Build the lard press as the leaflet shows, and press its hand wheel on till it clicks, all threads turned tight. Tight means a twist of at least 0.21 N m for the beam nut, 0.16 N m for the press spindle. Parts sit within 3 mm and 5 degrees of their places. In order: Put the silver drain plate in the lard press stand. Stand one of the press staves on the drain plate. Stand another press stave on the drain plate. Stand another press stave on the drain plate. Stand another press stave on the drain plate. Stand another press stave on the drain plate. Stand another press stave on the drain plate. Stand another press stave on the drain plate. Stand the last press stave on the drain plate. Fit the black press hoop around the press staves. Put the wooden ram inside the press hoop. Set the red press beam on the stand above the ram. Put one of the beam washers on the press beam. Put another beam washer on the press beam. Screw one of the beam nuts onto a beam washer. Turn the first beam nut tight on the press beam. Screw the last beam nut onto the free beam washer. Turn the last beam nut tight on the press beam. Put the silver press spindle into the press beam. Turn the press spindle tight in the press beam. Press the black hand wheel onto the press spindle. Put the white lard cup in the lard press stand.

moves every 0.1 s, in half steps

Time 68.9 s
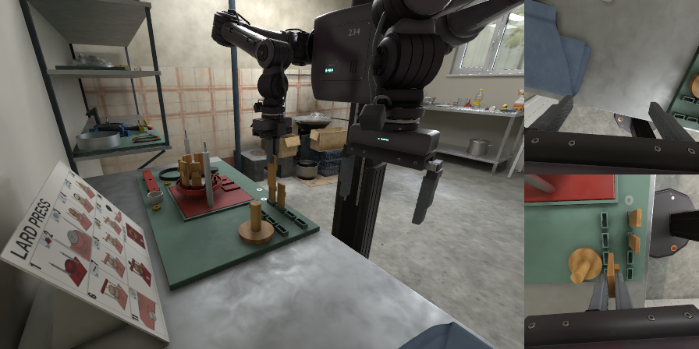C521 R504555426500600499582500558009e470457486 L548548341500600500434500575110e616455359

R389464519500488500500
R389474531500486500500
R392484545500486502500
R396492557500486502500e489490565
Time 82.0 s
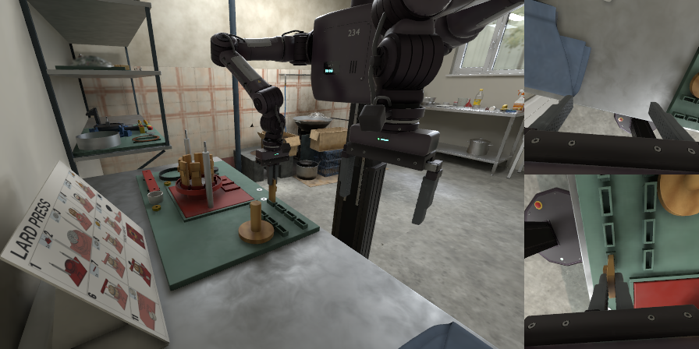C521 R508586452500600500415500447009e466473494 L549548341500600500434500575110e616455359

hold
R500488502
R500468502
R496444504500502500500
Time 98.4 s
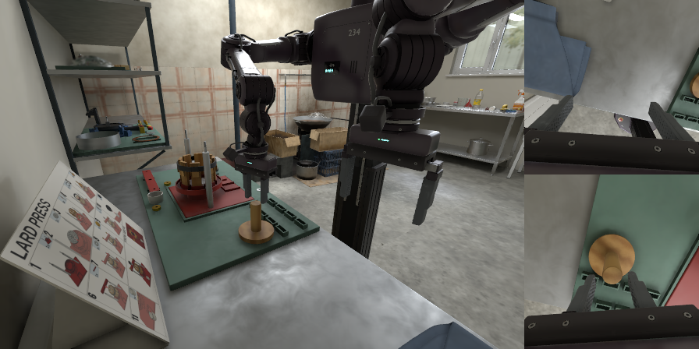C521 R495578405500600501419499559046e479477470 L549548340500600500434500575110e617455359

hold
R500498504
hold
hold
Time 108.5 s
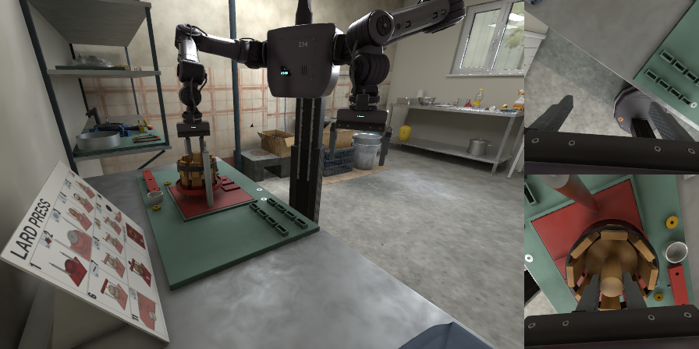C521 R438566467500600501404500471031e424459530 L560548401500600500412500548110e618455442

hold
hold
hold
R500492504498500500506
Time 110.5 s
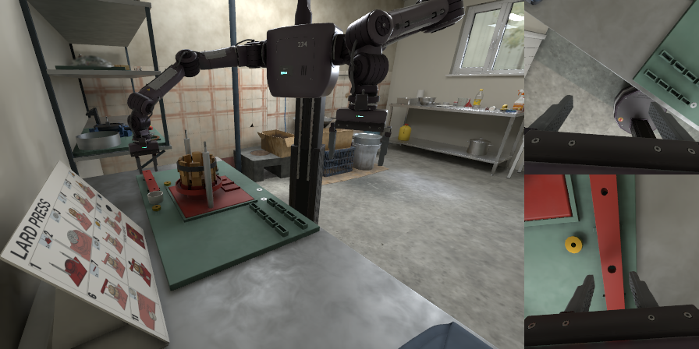C521 R374592497500600501415501448050e418480544 L560548401500600500412500548110e618455442

R502540500498498500500
hold
R504498502
hold
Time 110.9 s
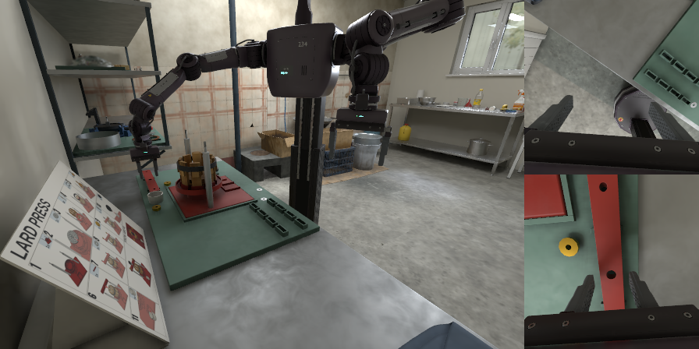C521 R374597497500600500415500447050e419484541 L560548401500600500412500548110e618455442

R504502502
R504524500
R504542500500502502460
R504532500500502502460
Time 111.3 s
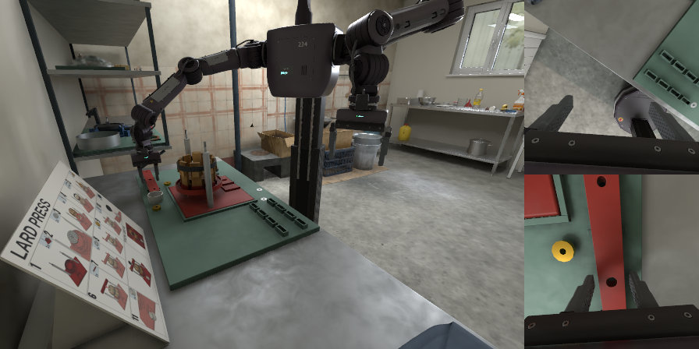C521 R375604497500600500415500448050e421488539 L560548401500600500412500548110e618455442

R502508502500500500460
hold
R502496502500500502464
hold
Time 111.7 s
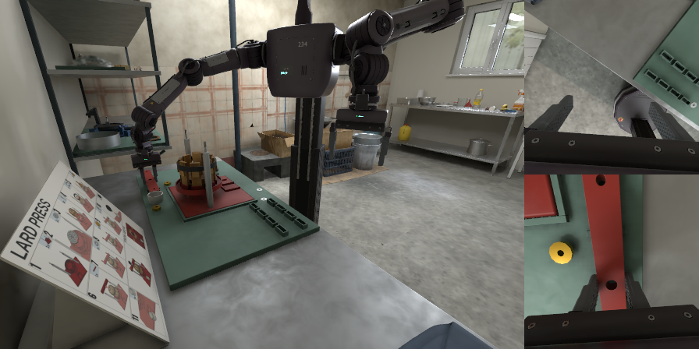C521 R374604497500600500415500448036e422489538 L560548401500600500412500548110e618455442

R502490502
R506462502
R510426498
R520394489
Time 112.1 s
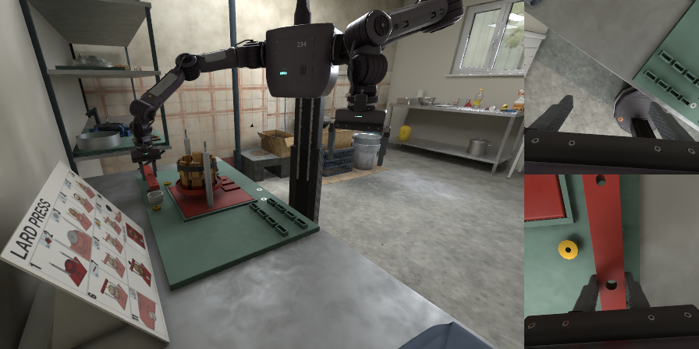C521 R375595497499600501415500448036e419484542 L559548401500600500412500548110e618455442

R533372486
R547372480
R557382473498500498500
R565394467
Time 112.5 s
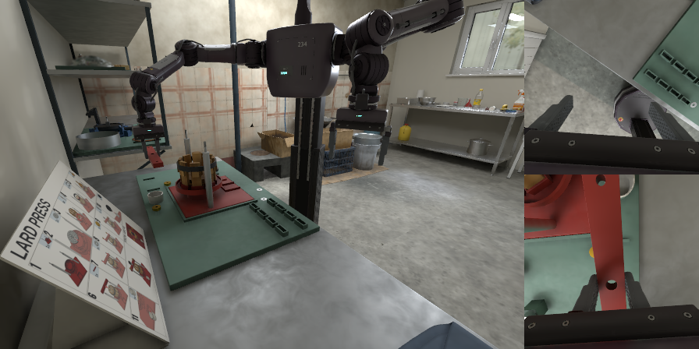C521 R386571492499600500415500448036e416469552 L560548401500600500412500548110e619455442

R570400463
R576404460
R584408460
R590414458e507468476
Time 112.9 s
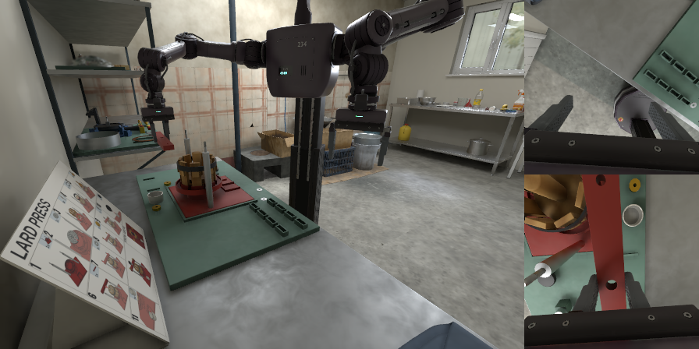C521 R402552484500600500415500448036e416462554 L560548401500600500412500548110e618455442

R592422456e512454461
R596430454e516454453
R598438453e520454449
R602448451e523458443
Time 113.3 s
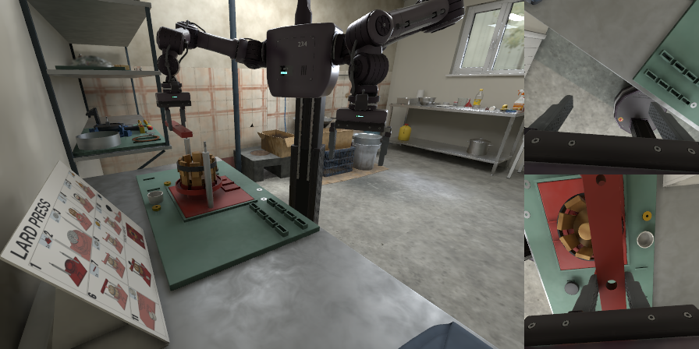C521 R423540474499600500415500448036e419453547 L560548401500600500412500548110e618455442

R598462453e529460439
R578490464e526476445
R551512478e516496457
R524510491e509502474
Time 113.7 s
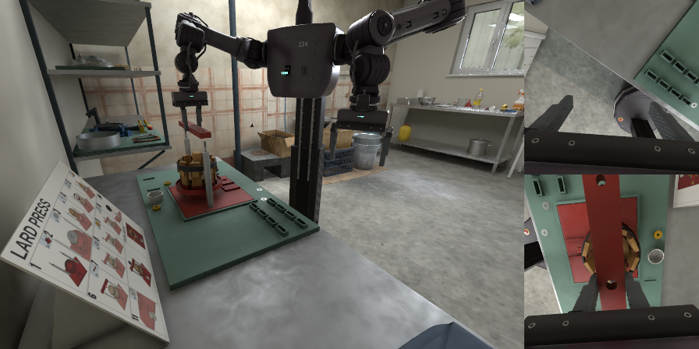C521 R438540466500600500415500448036e424448537 L561548401500600500412500548110e619455442

R506498500e505502486
Re504500492
hold
hold
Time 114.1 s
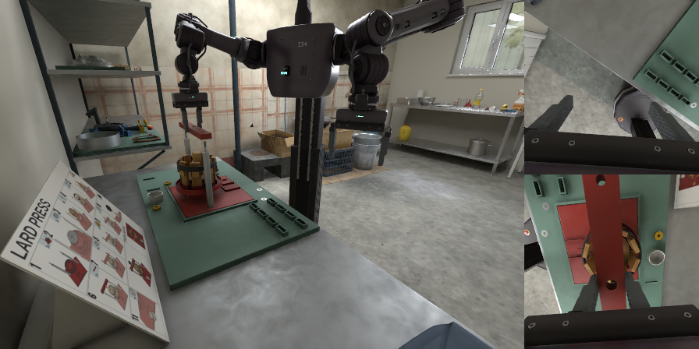C521 R438541466500600500415500448036e424448536 L560548401500600500412500548110e619455442

hold
R504490502
hold
hold
hold
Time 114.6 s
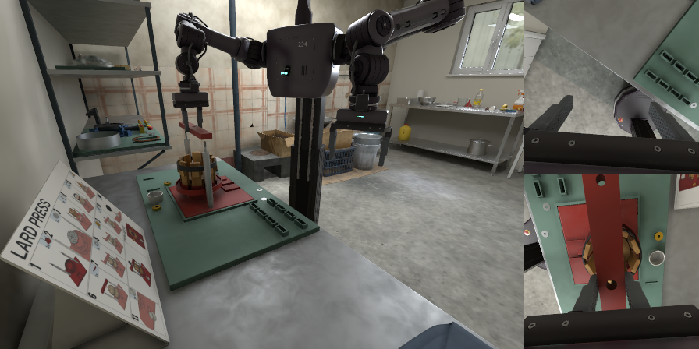C521 R438541466500600500415500447036e424448536 L560548401500600500412500548110e619455442

R500500504
R498510504
R500514504
R502512502
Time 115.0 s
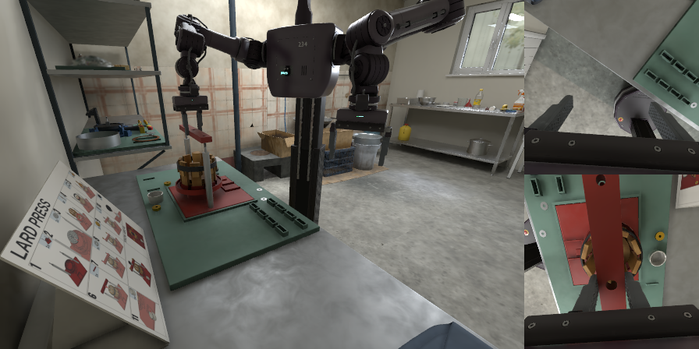C521 R438544466500600500415500447036e423450536 L560548401500600500412500548110e619455442

R502504502
hold
hold
hold
hold
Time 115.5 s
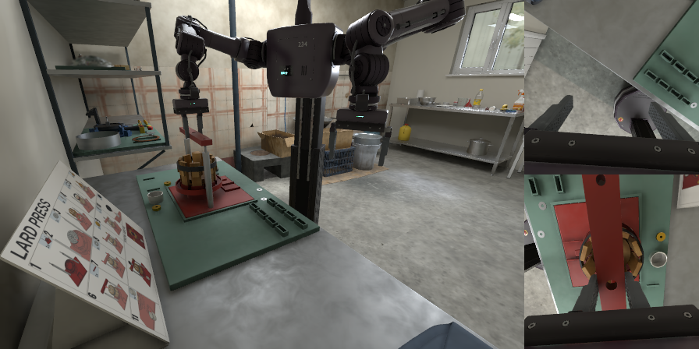C521 R438546466500600500415500447036e423451535 L560548401500600500412500548110e619455442

R500496504502500496500
R500500502504500492500
R500506502
R502508502
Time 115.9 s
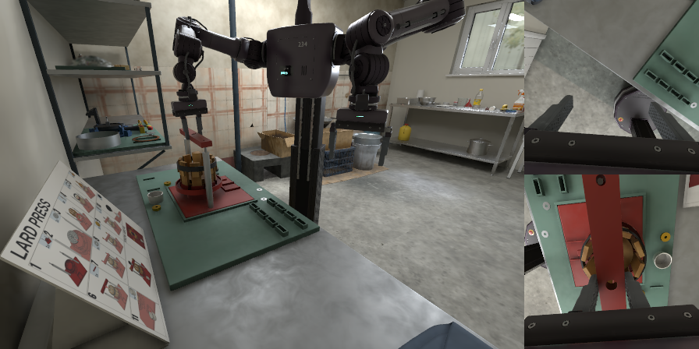C521 R438548466504600502415504448036e423452534 L560548401500600500412500548110e619455442

R500504502
hold
hold
hold
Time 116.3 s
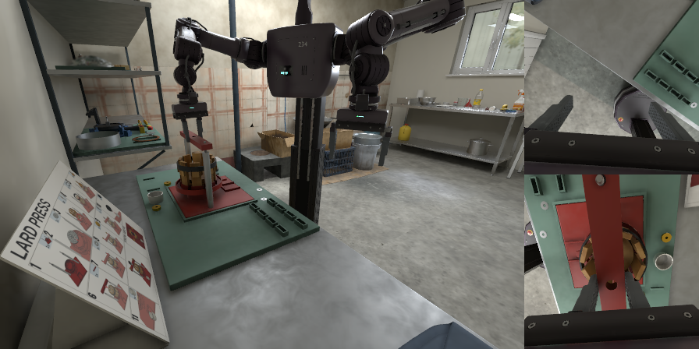C521 R438549466503600502415504447036e423453534 L560548401500600500412500548110e619455442

R500502504498500504500
R502512504496500506500
R502508504
R502496502498500502500
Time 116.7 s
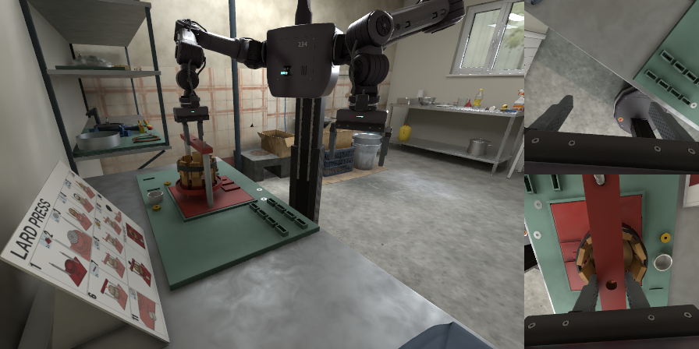C521 R438552466501600500415501448036e423454534 L560548401500600500412500548110e618455442

hold
hold
R502498504500500500512
hold
hold
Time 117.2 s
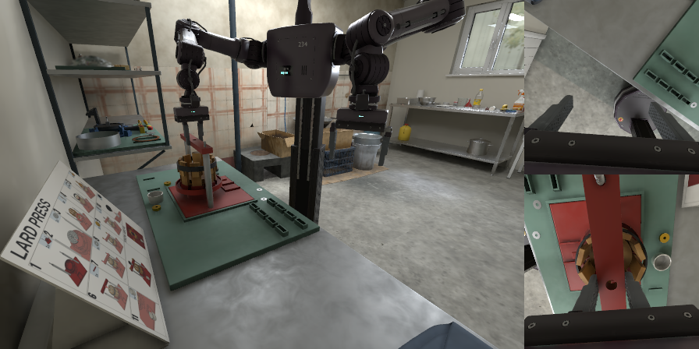C521 R438552466500600500415500447038e423454534 L560548401500600500412500548110e619455442

hold
R500494504500500500487
R500466504
R508434504500498500500
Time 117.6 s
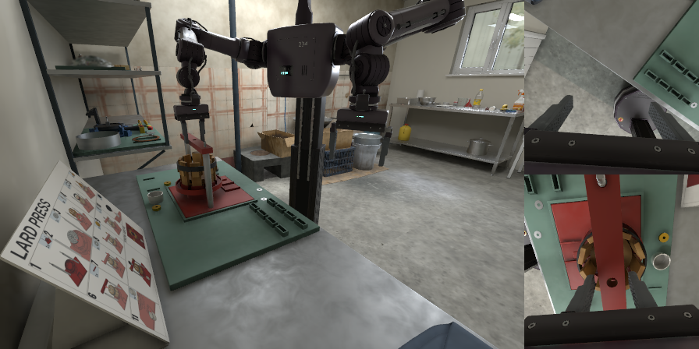C521 R438549466500600500415500447048e423452535 L560548401500600500412500548110e618455442

R542426500500486500500e516460493
R580438496500472500500
R604476495502464500500
R614516493502460500500
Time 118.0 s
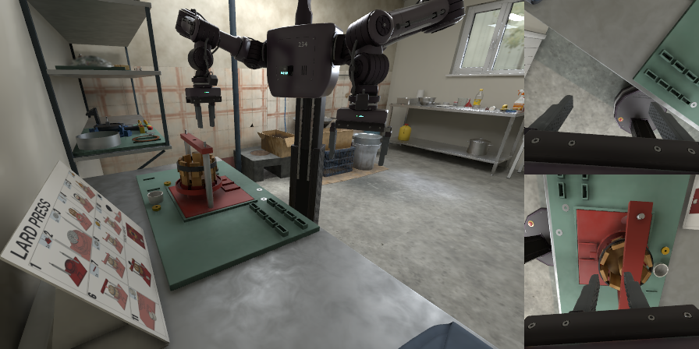C521 R453537465500600500426500433035e427445531 L560548401500600500412500548110e618455442

R610546491500460500500
R604560493500462500500
R596570496500464500500
R590580496500466498500
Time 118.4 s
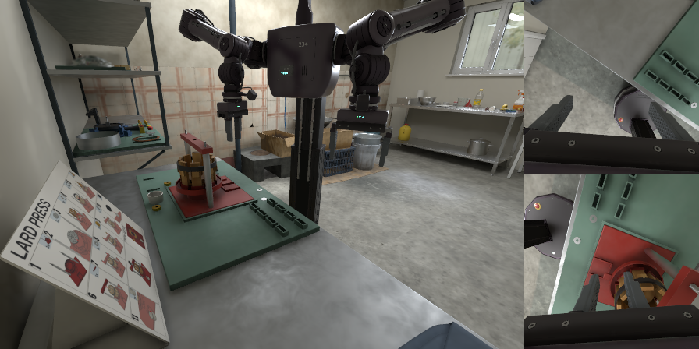C521 R477550463499600500449500414035e435450516 L560548401500600500412500548110e618455442

R582588498498472498500e547546434
R572594499498474500500e551550438
R560600497498478500500e550562446
R552608498500480498500e550572454
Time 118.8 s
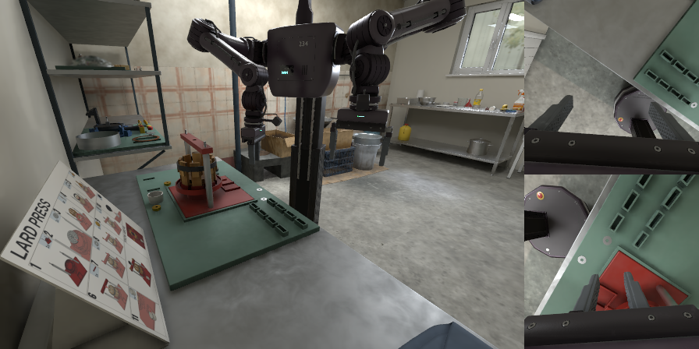C521 R494572462499600500468500405035e446462503 L561548401500600500412500548110e618455442

R538612500500486498500e546574462
R526610501498490500500e545576472
R516594501498494500500e526580491
R506570504e512568501
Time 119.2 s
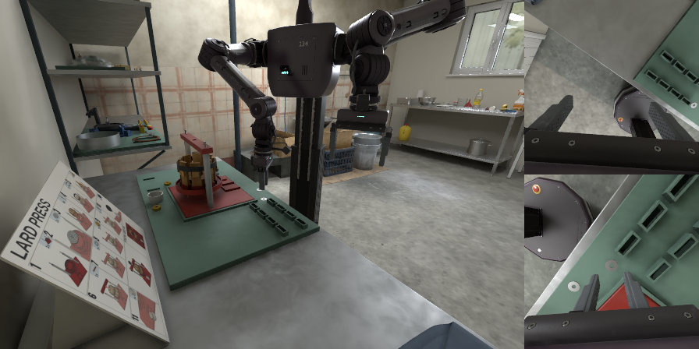C521 R501596462500600501476501403035e455479497 L561548401500600500412500548110e618455442

R500538504
hold
R498498502
hold
hold
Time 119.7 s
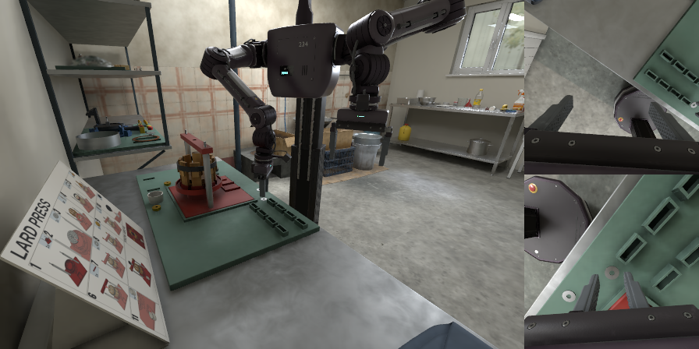C521 R501601462500600500476500403035e456483497 L561548401500600500412500548110e618455442

hold
R496498504
hold
R496500502
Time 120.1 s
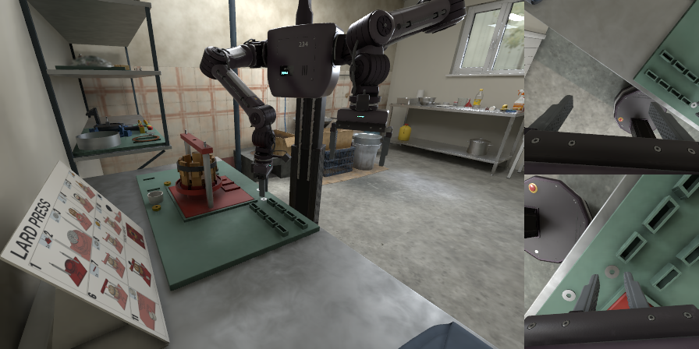C521 R500601462500600500476500403035e455483497 L561548401500600500412500548110e618455442

R498500502
hold
hold
R502522502498498500500e504526504
R502542502498498500465e508548508
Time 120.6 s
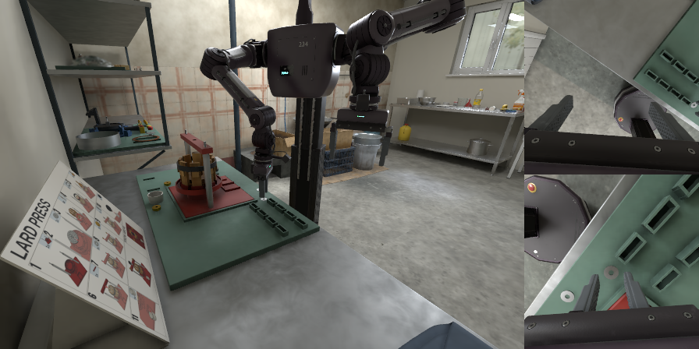C521 R500601462500600500477500403035e456485498 L561548401500600500412500548110e618455442

R500530504500498500500e506536506
R500508502
hold
hold
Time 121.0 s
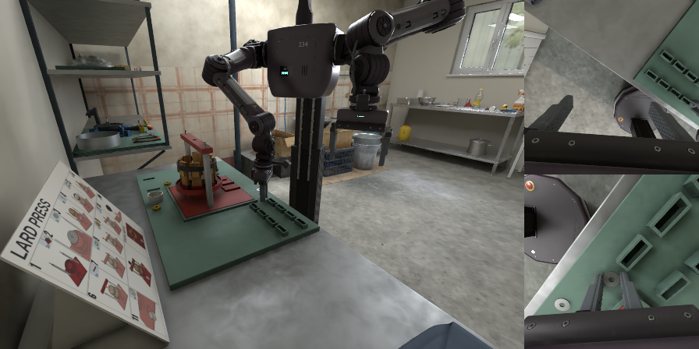C521 R501607462500600500478500403023e456490499 L561548401500600500412500548110e618455442

hold
R500496504
R498468502
R494432500
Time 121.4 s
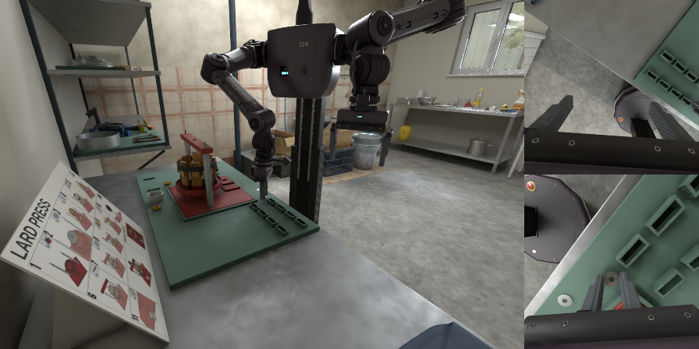C521 R500602461500600500478500403023e455488499 L561548401500600500412500548110e618455442

R486404497
R478388495
R467386489
R459390486
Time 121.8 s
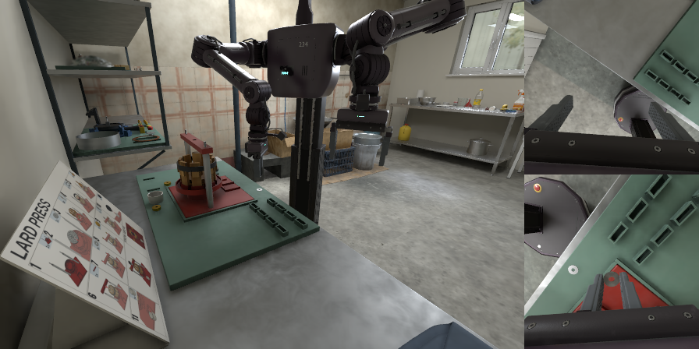C521 R495578459500600499478499403023e447473501 L561548401500600500412500548110e618455442

R451394482
R443398479
R435404477
R431410473
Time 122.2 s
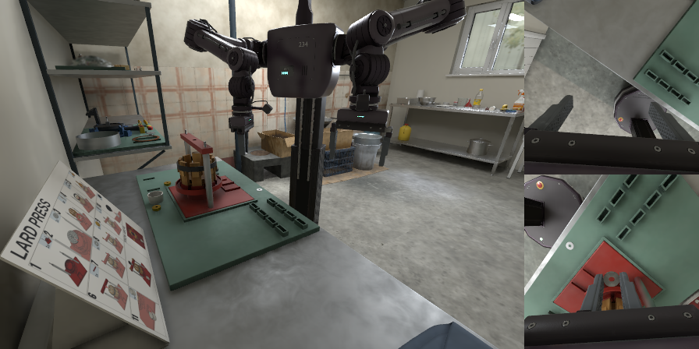C521 R481556453500600500478500402023e440459508 L561548401500600500412500548110e618455442

R425416471
R418422468e501448516
R410434464e510446510
R410450464e514464501
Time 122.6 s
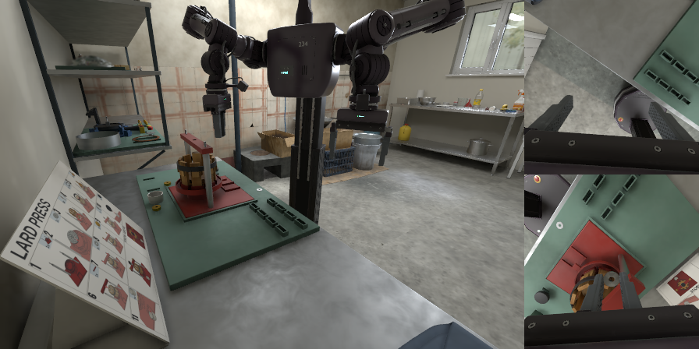C521 R463540445500600500478500403023e439448513 L561548401500600500412500548110e618455442

R427484473
R449516482
R474518493
hold
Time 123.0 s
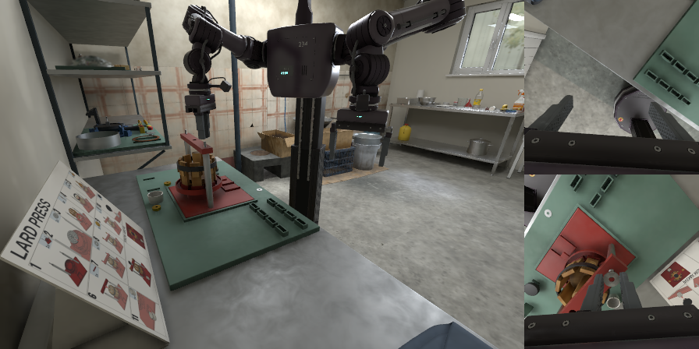C521 R453541441500600500478500402023e440448512 L560548401500600500412500548110e618455442

hold
hold
R500500504
hold
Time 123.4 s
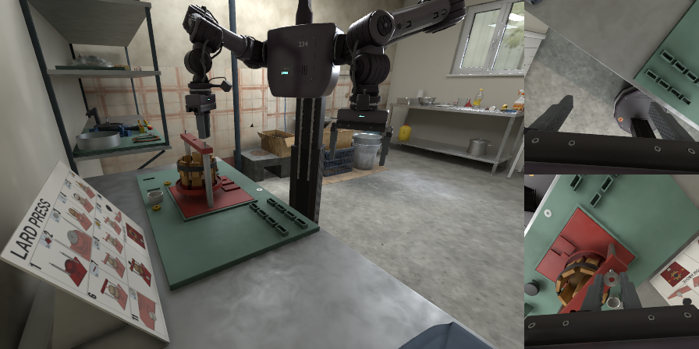C521 R454541441500600500478500403023e440448512 L561548401500600500412500548110e618455442

R498502504
R500502504
hold
hold
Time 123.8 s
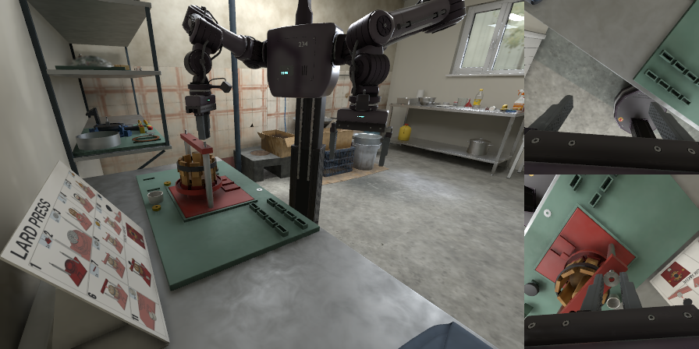C521 R454541441500600500478500403023e440448512 L561548401500600500412500548110e618455442

hold
hold
R496506504
R494514506
R496518506
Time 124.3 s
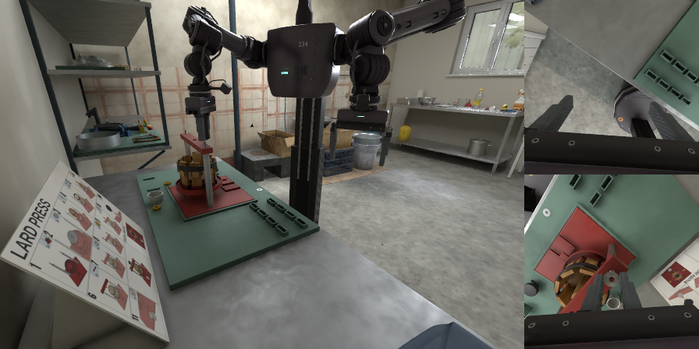C521 R453543441500600500478500403023e440449512 L561548401500600500412500548110e618455442

R498516504
R498510504
hold
hold
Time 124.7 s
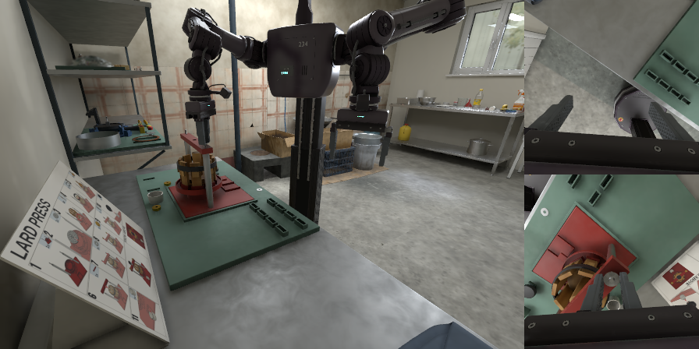C521 R453546441500600500478500402023e439450511 L561548401500600500412500548110e618455442

hold
hold
hold
R498496506
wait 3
R498510504
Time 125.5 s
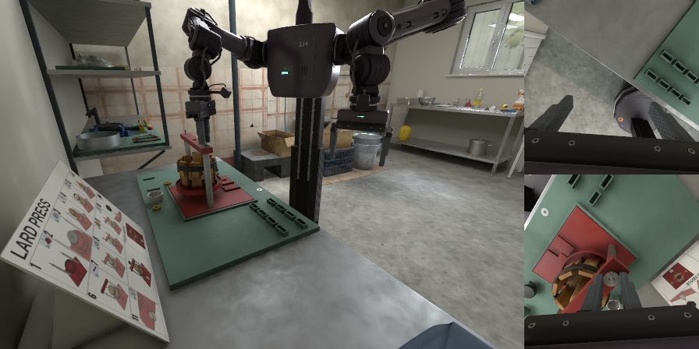C521 R453545441500600500478500402023e439450512 L561548401500600500412500548110e618455442

R498522504
R498518506
hold
hold
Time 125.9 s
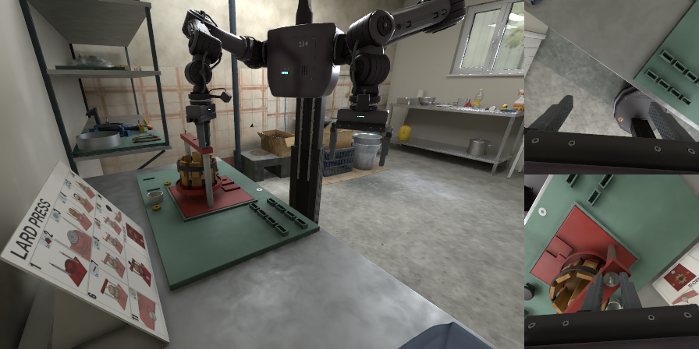C521 R453548441500600499478499403023e439452511 L561548401500600500412500548110e618455442

R498500506500500500510
hold
hold
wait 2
R500500504
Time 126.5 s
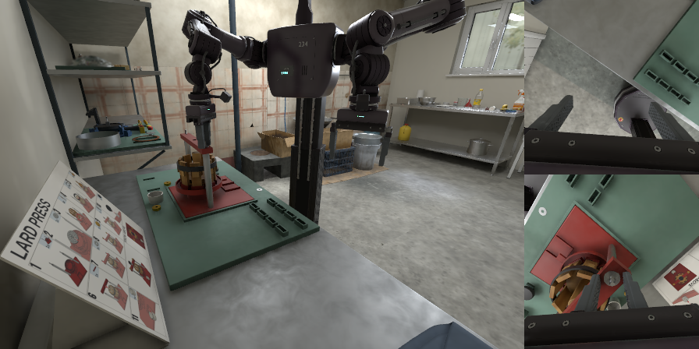C521 R453548442500600500478500403033e439452511 L560548401500600500412500548110e618455442

R500494504
R502462506500502500500
R511434514500504500500
R542454544500514500503
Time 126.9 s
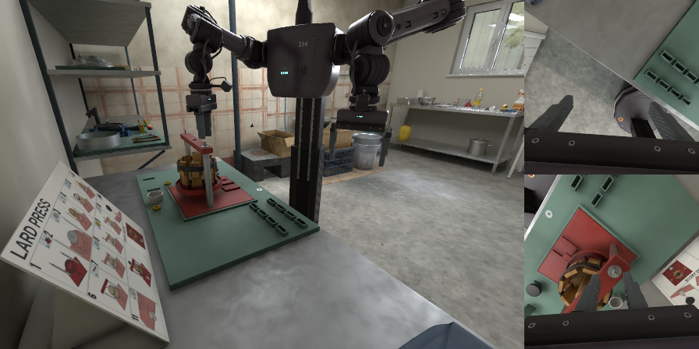C521 R455540444500600500475500403033e439448513 L560548401500600500412500548110e618455442

R573494575500526500500
R582530584500530500500
R580554582500528500500
R576570577500528498500
